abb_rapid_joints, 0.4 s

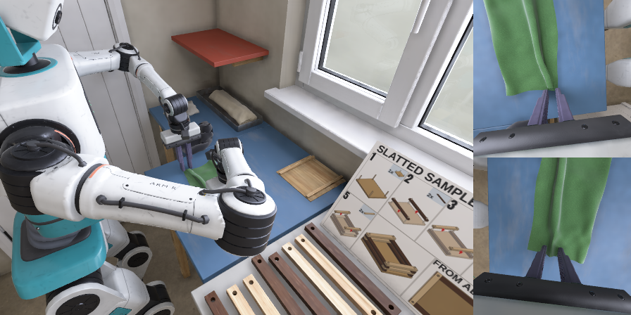R joints 79 42 -103 108 -104 74 -22, 407 -177 776, -1 0 -100, 100 1 -1, 29. L joints 79 33 -104 110 -105 75 -10, 382 113 780, 0 0 -100, -100 0 0, 19. Torso joints 351. Base. Camera 147 -648 1452, 40 66 -63, 85 -52 -1
T_ROB_R: MoveAbsJ [78.7,42.5,-102.6,108.0,-104.5,73.8,-21.8], vmax, fine, tool0;
T_ROB_R: g_MoveTo 29.0;
T_ROB_L: MoveAbsJ [79.3,33.3,-103.7,110.3,-105.4,74.9,-9.7], vmax, fine, tool0;
T_ROB_L: g_MoveTo 18.7;
Set_torso [351.4];
Set_base [0.0,0.0,0.0];

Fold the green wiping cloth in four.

T_ROB_R: MoveAbsJ [78.5,43.0,-102.8,109.7,-105.2,73.9,-20.6], vmax, fine, tool0;
T_ROB_R: g_MoveTo 40.9;
T_ROB_L: MoveAbsJ [79.0,33.5,-103.9,111.0,-106.0,74.8,-9.1], vmax, fine, tool0;
T_ROB_L: g_MoveTo 26.8;
Set_base [0.1,0.0,0.0];
